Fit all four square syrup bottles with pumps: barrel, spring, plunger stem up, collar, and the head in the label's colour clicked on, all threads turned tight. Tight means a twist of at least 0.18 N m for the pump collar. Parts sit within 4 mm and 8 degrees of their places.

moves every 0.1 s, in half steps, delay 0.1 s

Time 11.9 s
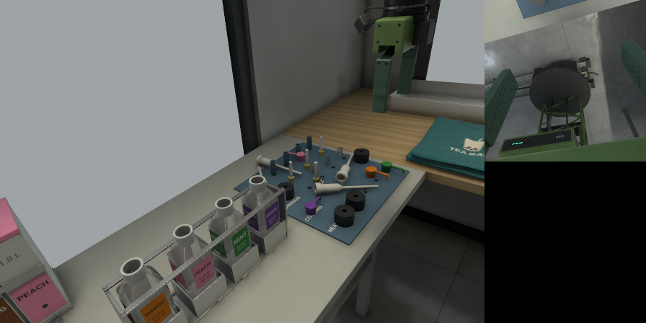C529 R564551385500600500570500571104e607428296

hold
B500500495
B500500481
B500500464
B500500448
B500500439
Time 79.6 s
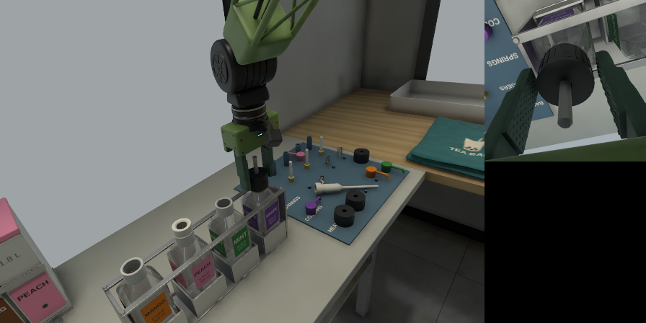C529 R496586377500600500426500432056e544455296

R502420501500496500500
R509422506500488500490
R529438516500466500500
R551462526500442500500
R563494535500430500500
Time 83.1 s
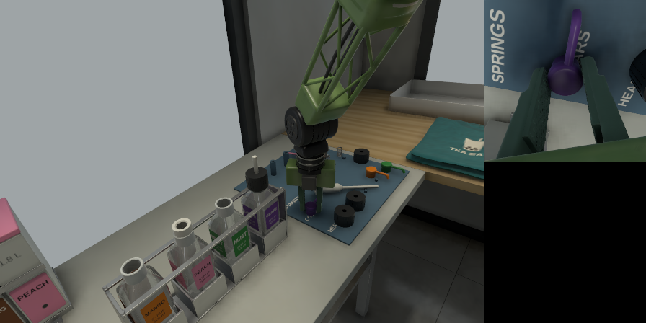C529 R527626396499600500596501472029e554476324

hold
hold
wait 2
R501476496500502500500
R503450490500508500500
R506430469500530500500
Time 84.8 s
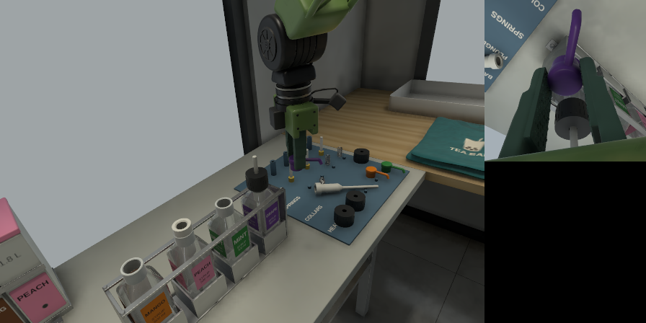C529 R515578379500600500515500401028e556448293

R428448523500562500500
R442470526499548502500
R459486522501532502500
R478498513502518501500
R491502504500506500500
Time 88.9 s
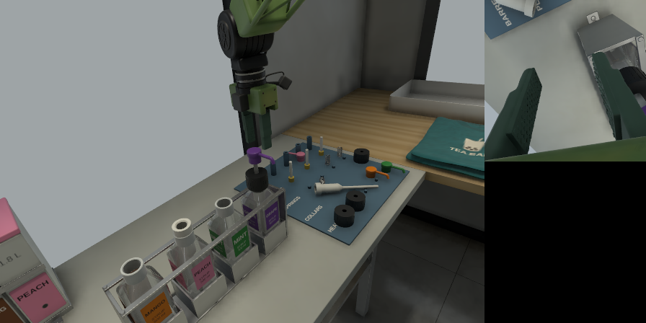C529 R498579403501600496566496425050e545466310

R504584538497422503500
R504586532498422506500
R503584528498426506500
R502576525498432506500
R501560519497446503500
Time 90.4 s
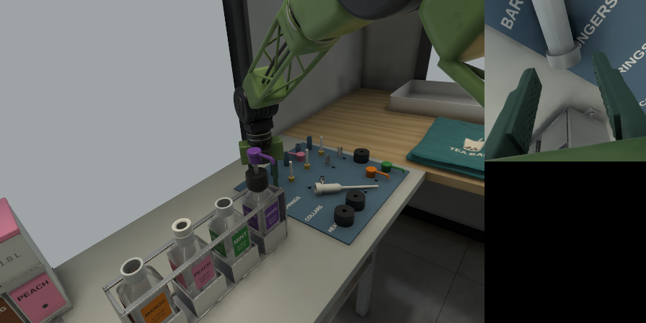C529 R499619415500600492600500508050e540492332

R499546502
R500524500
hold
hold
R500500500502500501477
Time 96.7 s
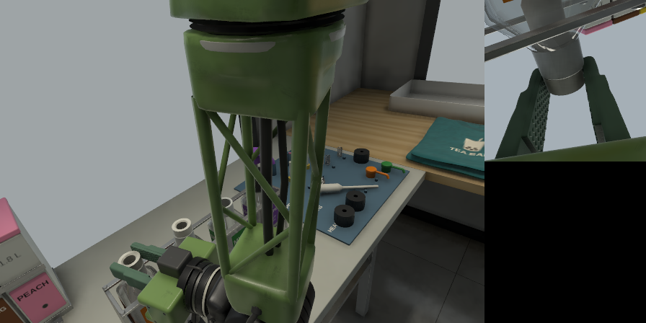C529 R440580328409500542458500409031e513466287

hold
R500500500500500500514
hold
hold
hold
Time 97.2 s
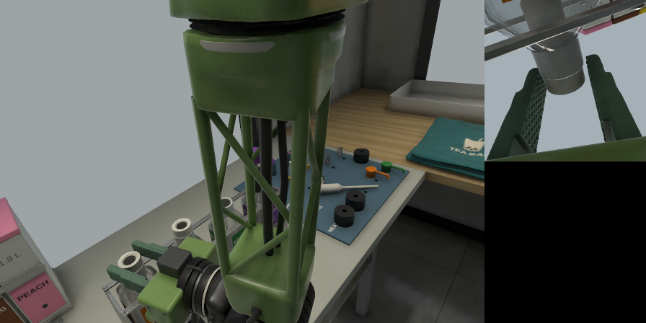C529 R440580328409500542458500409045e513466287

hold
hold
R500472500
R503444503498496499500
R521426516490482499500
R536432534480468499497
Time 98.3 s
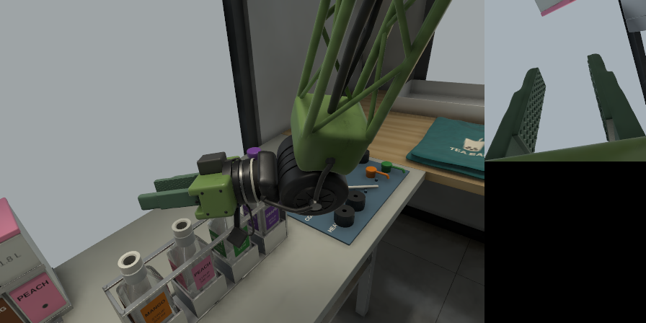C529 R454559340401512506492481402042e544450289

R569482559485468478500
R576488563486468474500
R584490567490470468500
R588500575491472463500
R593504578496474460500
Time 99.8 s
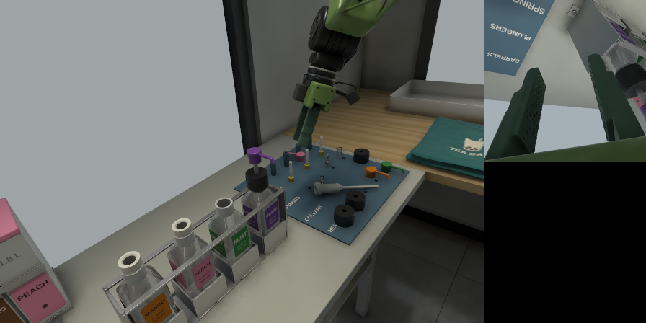C529 R523582403468593485504486401042e570462316

R545610549542506467500
R534600538538506473500
R521578524530504481500
R510552511520502487500
R502526501
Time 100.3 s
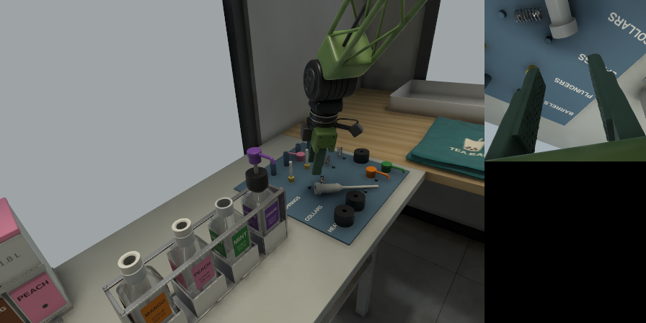C529 R533606414490598516499516401042e565468320

hold
R501500498502500501500
hold
hold
R504528507
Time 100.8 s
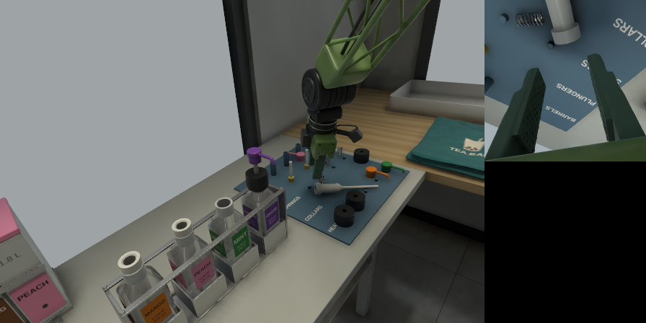C529 R533607414492598519499519402042e564468320

R509552515
R509568515
R503560505
R500554500
R500544500
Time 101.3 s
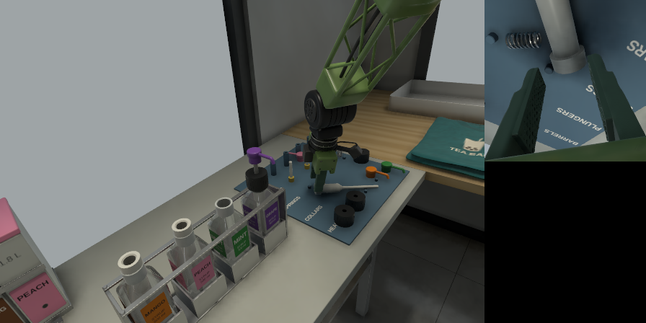C529 R534621417492598519499519402042e563475327

R500524500
hold
hold
R500498500500500500485
hold
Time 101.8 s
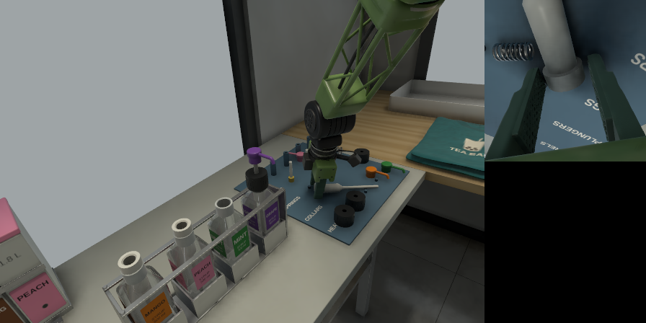C529 R534625417492598519499519402042e562478329

hold
hold
hold
R500500500500500500493
R500500500500500500504
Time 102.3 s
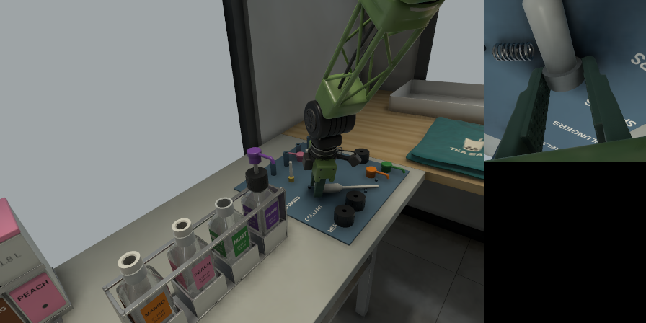C529 R534625417492598519499519402032e562478329

hold
hold
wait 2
R501474496
R501446488495500503500
R500426459484502512500
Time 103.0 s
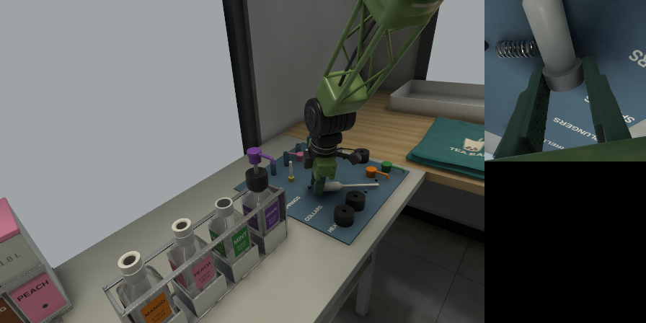C529 R534624416492598519499519402032e562477328

R495424431473504524500
R482410417469504533500
R468400415469502539500
R456396416471502546500
R448392420477502550500
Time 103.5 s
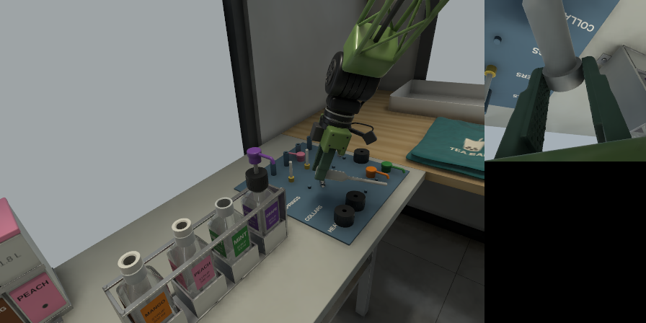C529 R530599397467594497495495400032e571463317

R443390427482504553500
R437390432485506556500
R434388435493510558500
R431388439499512560500
R430392444506516557500
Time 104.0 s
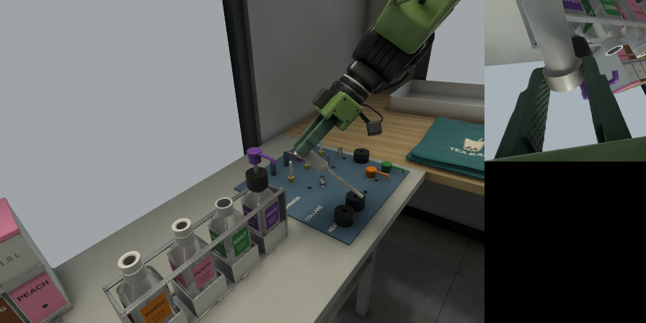C529 R514570379427567491495481402032e578450303

R430400451511520554500
R429408455516522550500
R430416459519526544500
R429426465520528540500
R430438469521528537500
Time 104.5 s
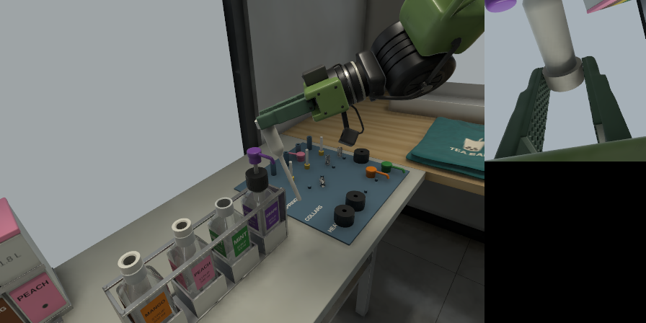C529 R495545366405528514483489402032e577440287

R430452474521530530500
R435466479518530525500
R444482485516526519500
R462496494512518511500
R484500498507508506500
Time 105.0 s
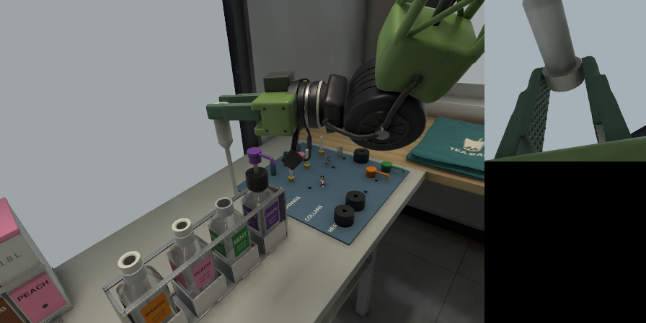C529 R479535361408502539461499408032e566437278

hold
R499500502
hold
R500500500
R498502501
R486512507
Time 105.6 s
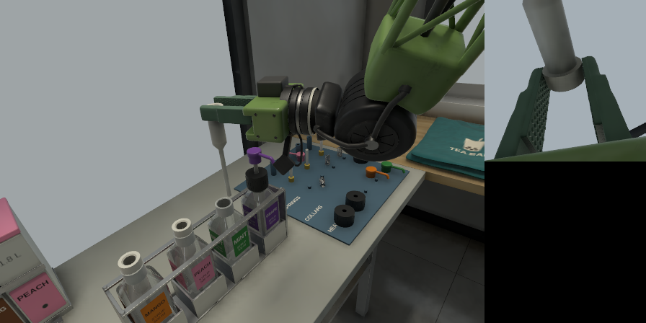C529 R478535360409500541459500409032e563438278

R477526510
R481538508
R493548502
R500568500
R499586502
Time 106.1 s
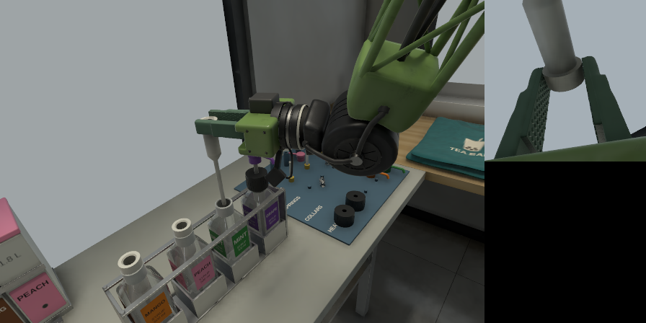C529 R474541362409500541459500409032e558442284

R500592500
R500592500
R500580500
R499566502
R500558500
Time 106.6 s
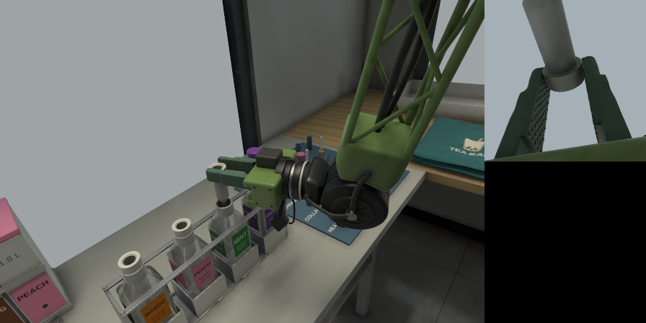C529 R474566362409500541459500409032e550456301

R500556500
R500550500
R500538500
R500522500
R501506498
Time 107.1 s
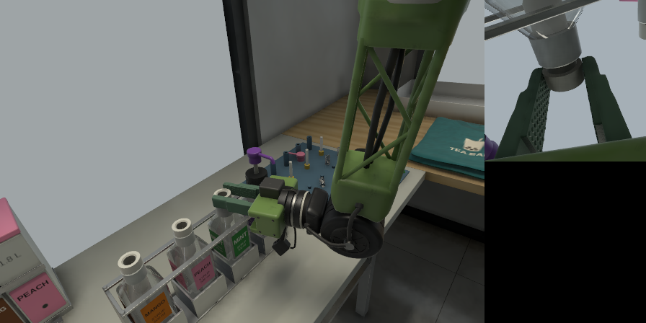C529 R474579362409500541459500409032e545467311

hold
hold
R500500500500500500513
hold
hold
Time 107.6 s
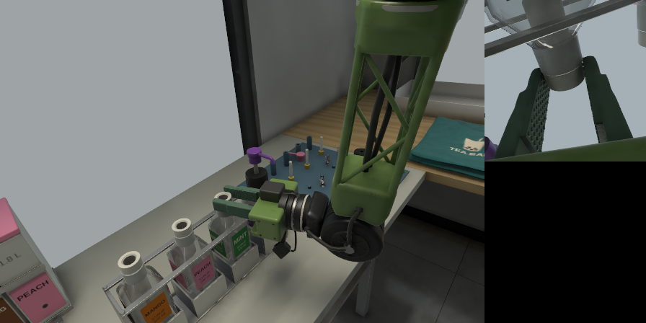C529 R474580362409500541459500409037e544468312

hold
hold
hold
R500474500
R500446500
R501422498
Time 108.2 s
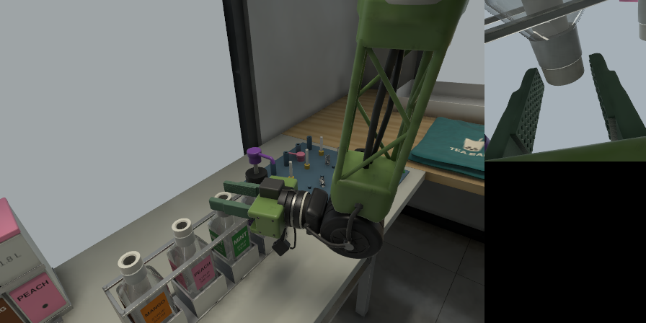C529 R474578362409500541459500409045e545466310

R500416500
R501406498504494499500
R501402498507486498500
R507396506513474497500
R519390515520462495485
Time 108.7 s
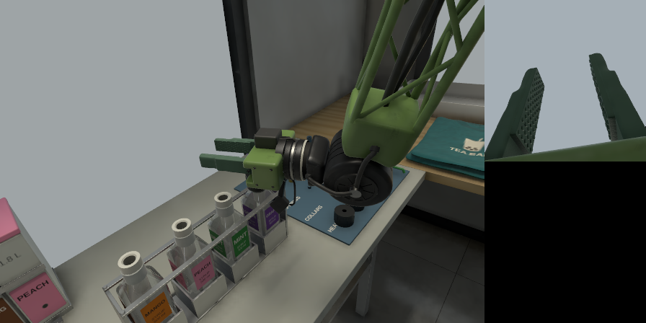C529 R474553362406499535465504406045e554450295

R539410539523458492500
R557438560523458490500
R569474576526458488500
R574502579527458484500
R576530582527460482500
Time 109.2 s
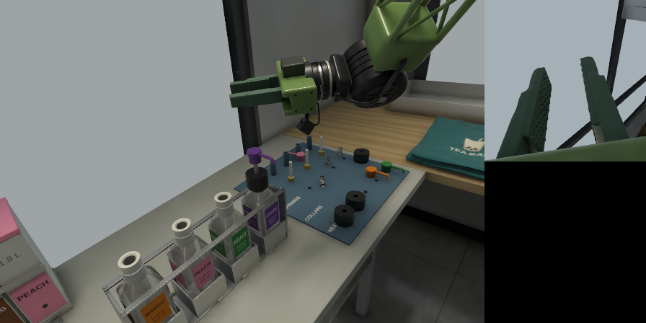C529 R487536375400505498504526404030e571448298

R576542582529462483500
R576554582530464481500
R574560579531466477500
R573566577533466476500
R572570579534468474500
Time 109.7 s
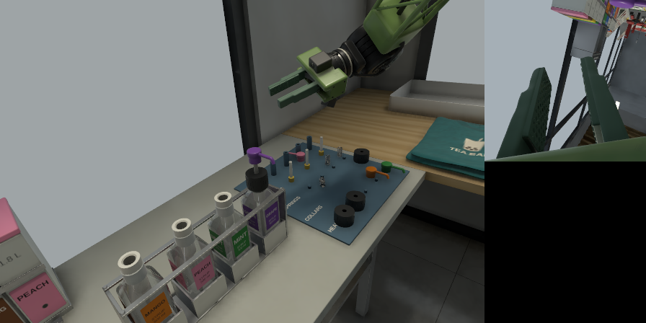C529 R508548397409529469541546422030e580464320

R572574579532468471500
R572574579532470471500
R572580581535472470500
R572580581537474468500
R572580581536474466500
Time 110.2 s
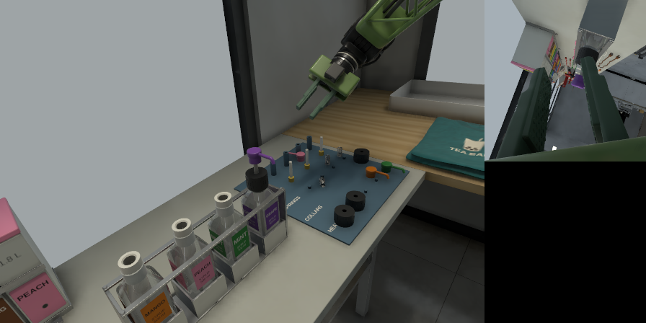C529 R528569419432561460573551454030e584483337

R573582583536476464500
R573584583537478462500
R573580583537478462500
R572582587537480460500
R572582587537480460500
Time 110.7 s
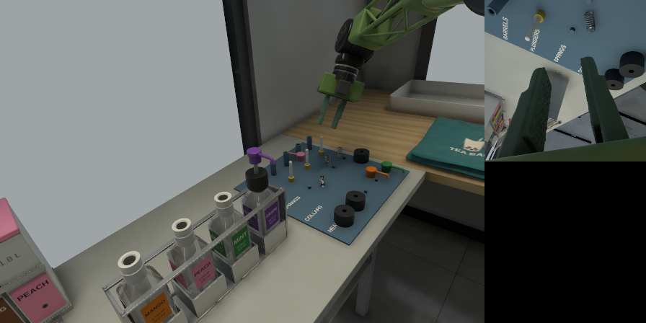C529 R547590442465590473593533486030e583498348

R568574582535482460500
R561570576532486463500
R547552558527490470500
R533536540518492478500
R513518520511496488500
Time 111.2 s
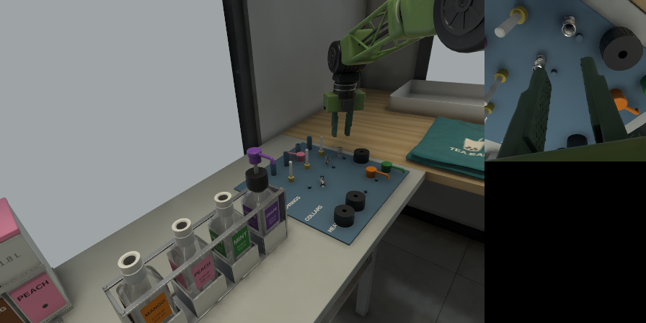C529 R563607460495600495600505504030e581508353

hold
hold
hold
hold
hold
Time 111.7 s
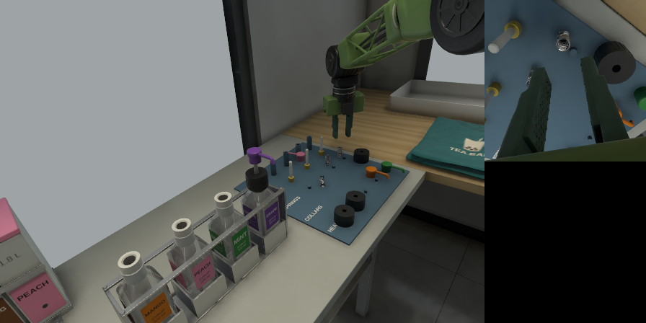C529 R565609462500600500600500506030e580509353

R500520508
R500540515
R499556512
R498554506
R499548502
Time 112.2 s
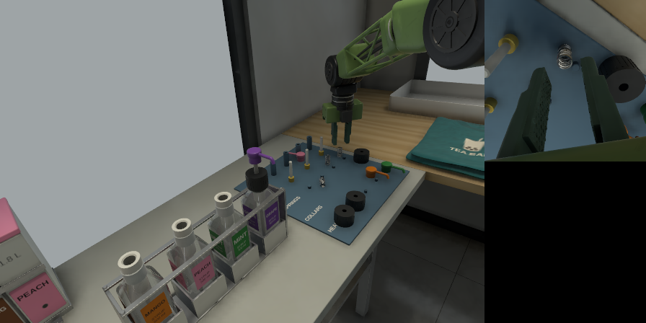C529 R565617464500600500600500506030e580514356

R500538500
R500518500
hold
R500500500
R500500500500500500482
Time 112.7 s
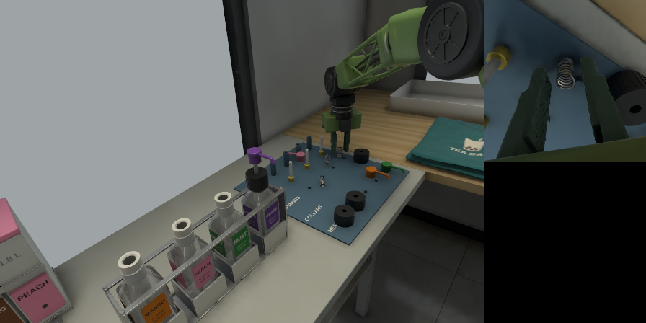C529 R565624465500600500600500506030e579518358

hold
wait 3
R500500500500500500496
hold
hold
R495476495500498500500
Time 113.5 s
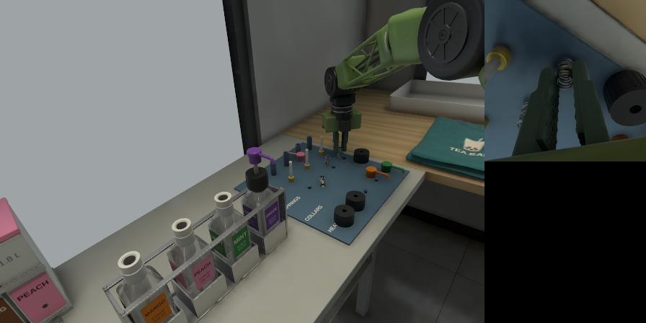C529 R565624465500600500600500506015e579518358

R488450484
R466434458500494500500
R444436431498488499500
R431430416498486499500
R431426416500486500500
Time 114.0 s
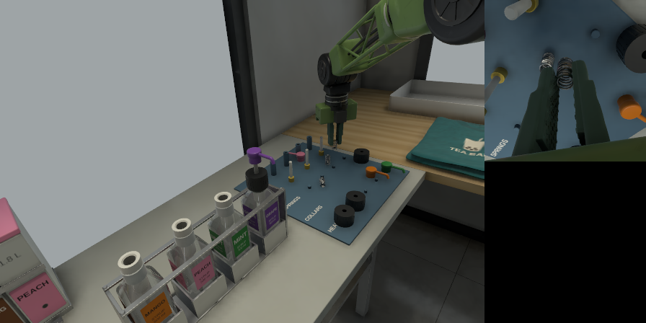C529 R556610454500600500599500512015e576505351

R432426418500486500500
R431426418498486499500
R431426416498486499500
R431428416500486500500
R429428415499486502500
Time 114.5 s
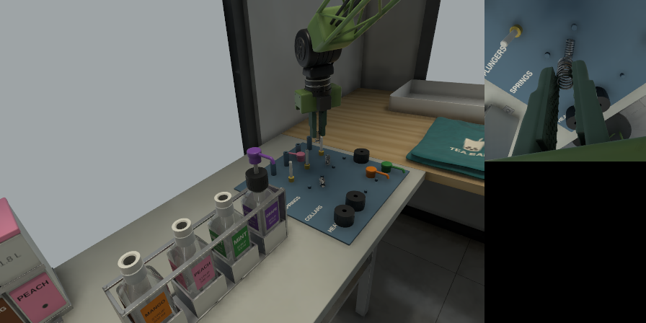C529 R538591432500600500597500525015e566481332

R429432415498486501500
R429434415498486499500
R428434413498486499500
R426438410498486499500
R426442410500486500500
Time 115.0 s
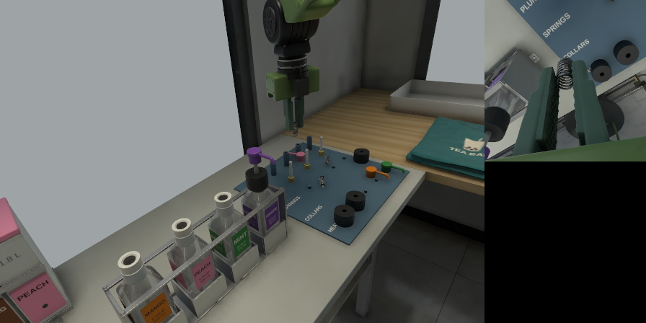C529 R519573409500600500593500537015e558463313

R424448410500486500500
R423450407499486502500
R421460407498486501500
R420472403498486499500
R418492402500486500500
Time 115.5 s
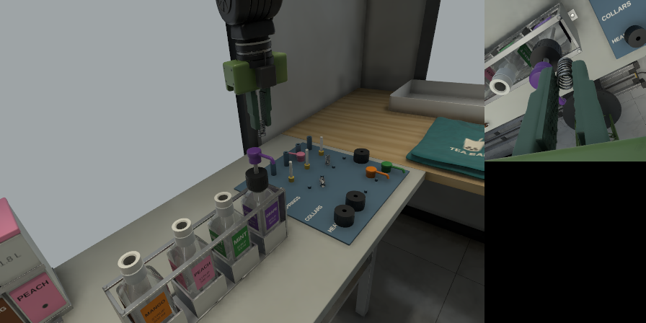C529 R498560384500600500587500549015e551450293

R420512405500486500500
R431542418498488499500
R443566433498488501500
R464568455499490502500
R480550474500494500500
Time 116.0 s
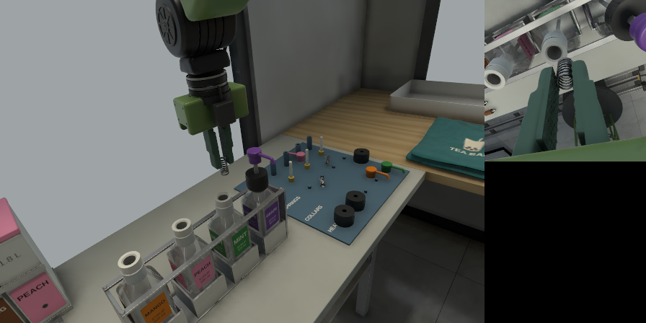C529 R480569362500600500581500559015e541447282

R492528490
R499510498
hold
hold
R499518502500498500500
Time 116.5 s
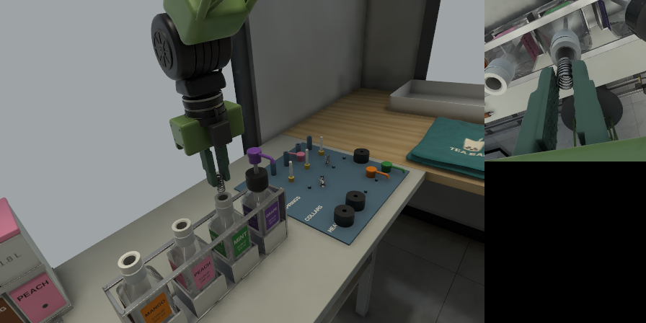C529 R479574360500600500580500560015e538449282

R499536502
R499544504
R501534502
R500520500
hold
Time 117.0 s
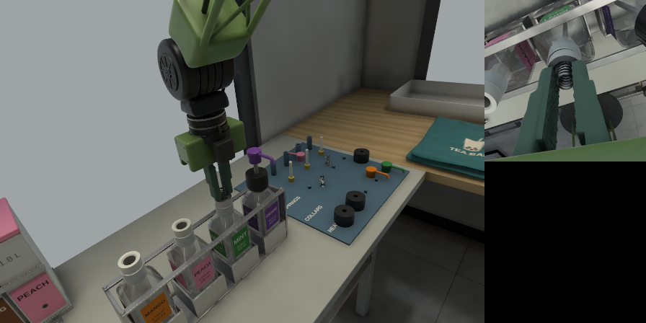C529 R479583360500600500579500561015e536452285

hold
hold
R500500500499500502510
hold
hold
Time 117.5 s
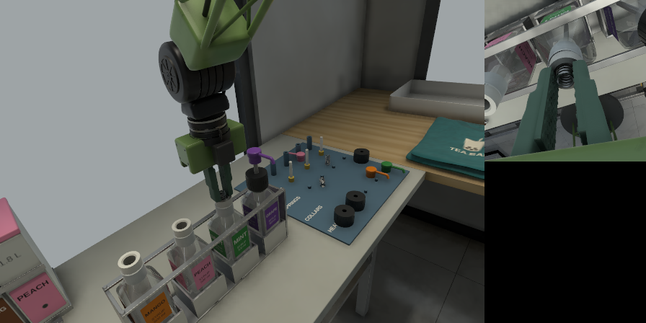C529 R479583360499600500579501561021e536452286

hold
hold
hold
R505474505500502500500
R511448513500504500500
